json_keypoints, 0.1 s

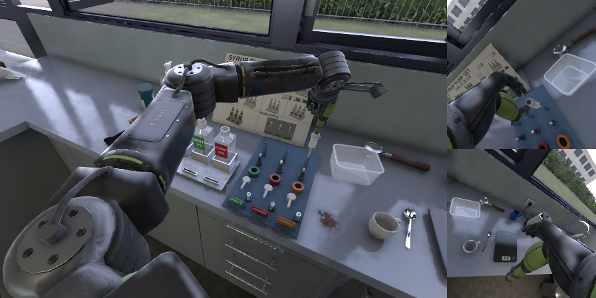R 585 -108 372, 0 0 -100, 100 0 0, 96, tips 15 -12 123, 21 106 124, 4 106 125, -13 107 122, -28 104 102. L 658 278 200, 1 1 -100, -94 -35 -1, 28, tips 15 -25 124, 24 -68 125, 6 -68 125, -10 -40 66, -21 -39 59. Base. Head 48 41. Camera 81 64 576, 50 56 -66, 74 -67 0
{"right": {"points": [585.1, -108.1, 491.6, 526.7, -108.2, 371.8, 642.7, -108.2, 371.5], "thumb": [15.0, -12.0, 123.1], "index": [21.1, 105.6, 124.2], "middle": [4.0, 106.3, 125.3], "ring": [-12.5, 106.7, 121.6], "little": [-28.1, 104.3, 102.2]}, "left": {"points": [657.7, 276.9, 320.3, 635.9, 269.2, 200.1, 680.7, 285.9, 200.5], "thumb": [15.3, -25.5, 123.9], "index": [24.0, -68.2, 125.3], "middle": [6.5, -68.4, 125.5], "ring": [-9.7, -40.4, 66.1], "little": [-21.5, -38.7, 59.5]}, "base": [0.0, 0.0, 0.000], "head": [0.840, 0.712]}

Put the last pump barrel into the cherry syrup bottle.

{"right": {"points": [585.1, -108.1, 491.6, 526.9, -108.2, 371.7, 642.9, -108.2, 371.5]}, "left": {"points": [657.3, 277.4, 300.7, 638.9, 271.0, 180.6, 676.9, 285.2, 180.9], "thumb": [15.3, -28.5, 124.9], "index": [24.0, -63.2, 125.3], "middle": [6.5, -63.4, 125.5], "ring": [-9.7, -40.5, 65.8], "little": [-21.1, -39.1, 59.2]}}
